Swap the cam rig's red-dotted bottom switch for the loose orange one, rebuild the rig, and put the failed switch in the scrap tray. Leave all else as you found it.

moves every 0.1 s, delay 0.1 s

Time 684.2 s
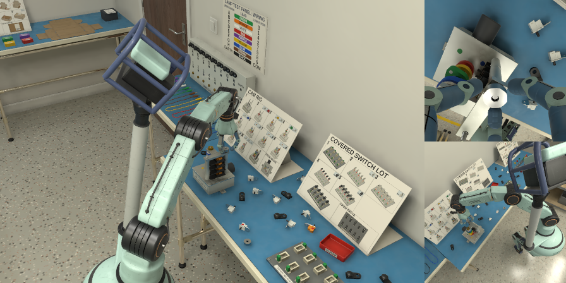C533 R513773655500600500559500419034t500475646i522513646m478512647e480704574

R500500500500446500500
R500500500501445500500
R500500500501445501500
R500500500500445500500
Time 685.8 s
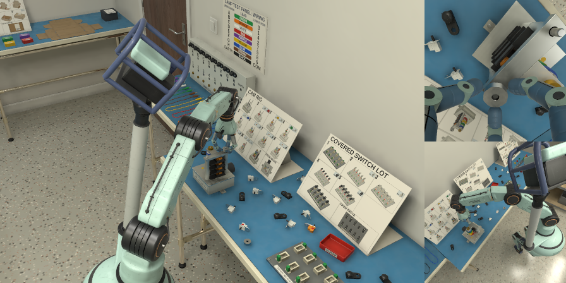C533 R513773655500600500428500569034t500475646i522513646m478512647e480704574

R500500500501445500500
R500500500500445500500
R500500500500445500500
R500501500501445500500
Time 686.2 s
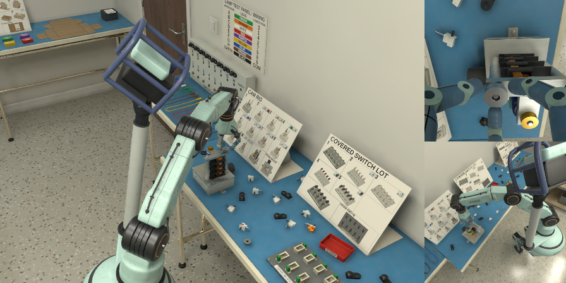C533 R513773655500600500400500493034t500475646i522513646m478512647e480704574

R500500500501445500500
R500500500500459500500
R500500500500479500500
hold
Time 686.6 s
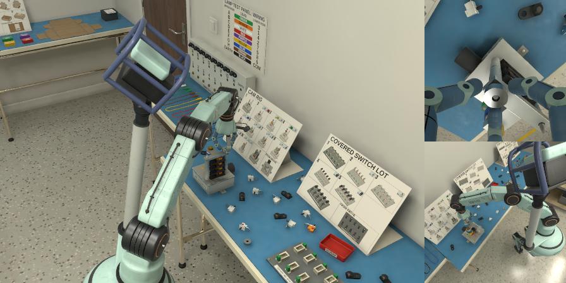C533 R513773655500600500427500431034t500475646i522513646m478512647e480704574

hold
Rt500505500i496497500m504498500
Rt500509500
Rt500504500m504498500
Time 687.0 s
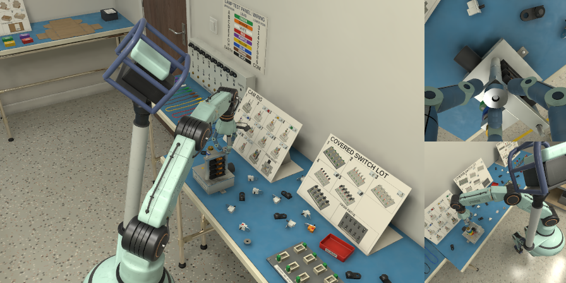C533 R513773655500600500428500430030t500477646i520512646m479512647e480704574

Rt500504500i496498500m504498500
Rt500498500i496498500m505498500
Rt500502499i497498498m504498498
Rt500509496i490494494m511494494
Rt500515493i483490490m518490489
R500500501500504500500t500516493i481489489m519489489
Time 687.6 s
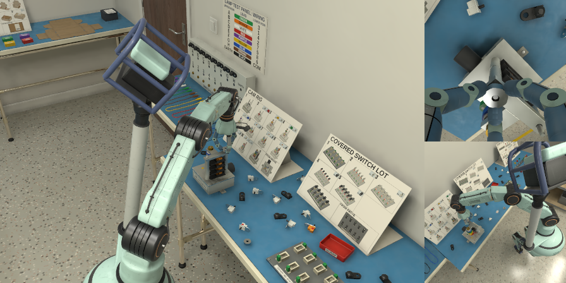C533 R513774655500600500428500430022t500481646i517510646m483510646e480704574

R500499500500523500500m519489489
R500499500500544500500
R500500500500552500500m518488489
R500499500499555500500i480490489
